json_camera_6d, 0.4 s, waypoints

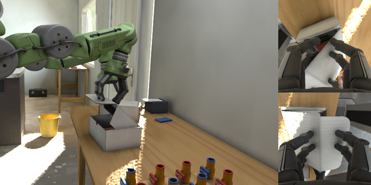R -116 22 916, -26 96 5, -83 -20 -52, 47, tips 18 -32 147, 18 32 147, -18 32 147, -18 -32 147. L -132 48 1063, 8 100 -6, 99 -7 10, 20, tips 19 18 146, 18 -18 147, -18 -18 146, -18 19 147. Base. Camera 372, 6 -98 -17
{"right": {"position": [-0.116, 0.022, 0.916], "rotation": [0.495, 0.178, -0.850, -0.827, -0.202, -0.524], "gripper": 0.047, "thumb": [0.018, -0.032, 0.147], "index": [0.018, 0.032, 0.147], "middle": [-0.018, 0.032, 0.147], "ring": [-0.018, -0.032, 0.147]}, "left": {"position": [-0.132, 0.048, 1.063], "rotation": [-0.091, 0.070, 0.993, 0.993, -0.071, 0.096], "gripper": 0.020, "thumb": [0.019, 0.018, 0.146], "index": [0.018, -0.018, 0.147], "middle": [-0.018, -0.018, 0.146], "ring": [-0.018, 0.019, 0.147]}, "base": [0.000, 0.000, 0.000]}

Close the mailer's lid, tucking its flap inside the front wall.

{"right": {"position": [-0.115, 0.023, 0.916], "rotation": [0.498, 0.174, -0.850, -0.828, -0.196, -0.525], "gripper": 0.047, "thumb": [0.018, -0.032, 0.147], "index": [0.018, 0.032, 0.146], "middle": [-0.018, 0.032, 0.147], "ring": [-0.018, -0.032, 0.147]}, "left": {"position": [-0.132, 0.050, 1.064], "rotation": [-0.091, 0.067, 0.994, 0.993, -0.064, 0.095], "gripper": 0.020, "thumb": [0.019, 0.018, 0.146], "index": [0.018, -0.018, 0.147], "middle": [-0.018, -0.011, 0.144], "ring": [-0.018, 0.005, 0.142]}, "base": [0.000, 0.000, 0.000]}
